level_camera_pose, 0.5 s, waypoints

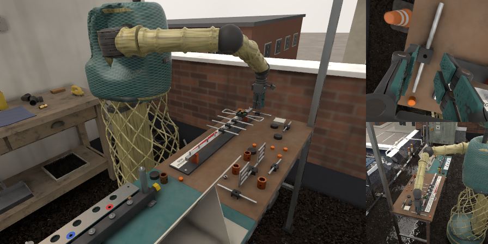R 447 547 1315, 0 100 0, -64 0 -77, 35. Base. Camera 616, -2 44 90, 100 5 0
R612637579500600500436500423035 B500500500

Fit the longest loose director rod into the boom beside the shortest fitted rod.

R612646579500600499436500423035
